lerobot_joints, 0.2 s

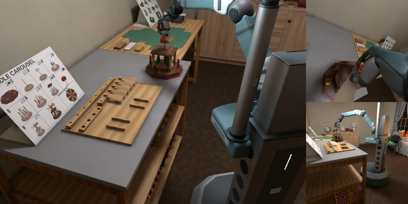R joints -26 29 70 44 7, 652 313 1011, -2 7 -100, 94 35 0, 8, tips 18 31 107, 18 62 108, 7 45 63. Torso joints 474. Base. Camera -701 617 1486, 82 -15 -56, -18 -98 -1
{"j1.pos": -26.2, "j2.pos": 29.0, "j3.pos": 70.0, "j4.pos": 43.7, "j5.pos": 7.0, "grip.pos": 8, "thumb_x.pos": 18.2, "thumb_y.pos": 30.7, "thumb_z.pos": 106.5, "index_x.pos": 17.8, "index_y.pos": 62.2, "index_z.pos": 108.3, "middle_x.pos": 6.6, "middle_y.pos": 45.0, "middle_z.pos": 62.9, "t1.pos": 474.3, "forward.pos": 0.0, "left.pos": 0.0, "turn_left.pos": 0.0}

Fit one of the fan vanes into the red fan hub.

{"j1.pos": -23.7, "j2.pos": 30.1, "j3.pos": 68.3, "j4.pos": 44.3, "j5.pos": 6.9, "grip.pos": 0, "thumb_x.pos": 18.5, "thumb_y.pos": 40.5, "thumb_z.pos": 101.3, "index_x.pos": 20.0, "index_y.pos": 50.3, "index_z.pos": 102.3, "middle_x.pos": 6.6, "middle_y.pos": 45.0, "middle_z.pos": 62.8, "t1.pos": 474.3, "forward.pos": 0.0, "left.pos": 0.0, "turn_left.pos": 0.0}
